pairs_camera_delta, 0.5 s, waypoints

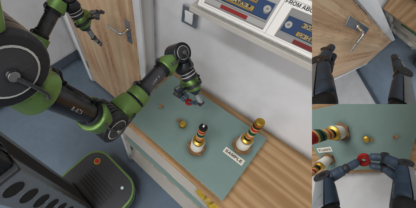R 140 -9 923, 6 59 81, -70 -55 45, 20, tips 0 -18 129, 12 18 131, -12 18 131. L -270 -367 1043, 38 -3 92, -2 100 4, 126, tips 0 75 145, 12 -74 147, -12 -74 147. Base. Camera 1775, -2 -56 -83

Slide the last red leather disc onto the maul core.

R: position x=+49 y=+57 z=-125 rotation rx=-1.5 ry=-5.4 rz=-10.4 grip=-15 thumb thumb_x=+0 thumb_y=+11 thumb_z=-6 index index_x=+0 index_y=-9 index_z=-4 middle middle_x=+0 middle_y=-7 middle_z=-3 | L: position x=+0 y=+0 z=-1 | base forward=+0 left=+0 turn_left=+0.0
